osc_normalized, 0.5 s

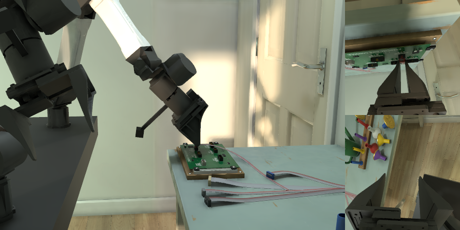R 194 -420 214, 42 -36 -83, -91 -13 -40, 75. L 448 136 44, 70 4 -71, -2 100 3, 11. Camera 286 -923 348, 9 97 -21, 100 -9 0

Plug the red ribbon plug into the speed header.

[0.000, 0.000, 0.000, 0.000, 0.000, 0.000, -1.00, 0.010, -0.006, 0.009, -0.006, -0.005, -0.001, 0.40]
